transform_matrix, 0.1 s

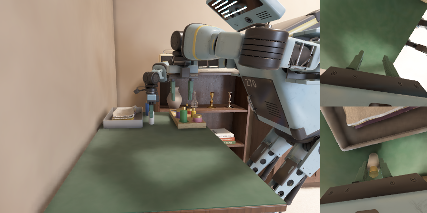R 604 -199 55, 1 0 -100, 0 -100 0, 32. L 498 153 212, 0 -1 -100, -99 -10 0, 55. Base. Camera 643 915 338, -8 -98 -21, -100 8 0
right matrix: 1.000 -0.001 0.006 0.604 -0.001 -1.000 0.002 -0.199 0.006 -0.002 -1.000 0.055; gripper: 0.032
left matrix: 0.101 -0.995 -0.003 0.498 -0.995 -0.101 -0.005 0.153 0.005 0.003 -1.000 0.212; gripper: 0.055
base: 0.000 0.000 0.000

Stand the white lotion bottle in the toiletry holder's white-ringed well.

right matrix: 1.000 -0.002 0.006 0.604 -0.002 -1.000 0.002 -0.199 0.006 -0.002 -1.000 0.055; gripper: 0.029
